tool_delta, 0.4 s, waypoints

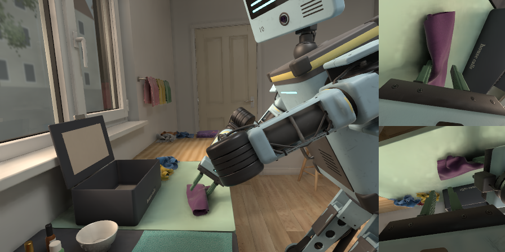R 79 268 902, -61 79 7, -12 0 -99, 30. L 17 352 786, -59 80 7, -80 -60 10, 45. Base. Camera 389, -1 14 99, 100 5 0

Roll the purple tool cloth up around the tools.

R500500500 L500495480498500500507
